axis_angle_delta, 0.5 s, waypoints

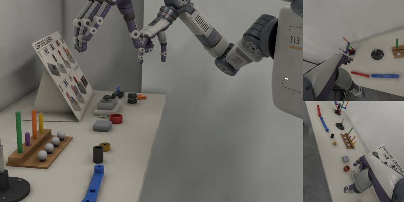R 295 -511 223, 0 0 -100, 99 10 0, 51, tips 15 0 125, 15 88 126, 6 44 75, -10 40 66, -22 39 60. L 624 -37 346, 0 0 -100, -100 0 0, 96, tips 15 12 123, 21 -106 124, 4 -106 125, -13 -107 122, -28 -104 102. Camera 889 675 447, -43 -86 -27, -90 44 4

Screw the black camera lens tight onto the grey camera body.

right position: -1.5 -11.1 -7.4; rotation: -0.01 -0.01 1.00 12.9; gripper: 2.9; thumb: 0.0 1.3 0.0; index: 0.1 -1.3 0.0; middle: 0.0 0.0 -0.1; ring: 0.0 0.0 0.0; little: 0.0 0.0 0.0
left position: 0.0 0.0 0.0
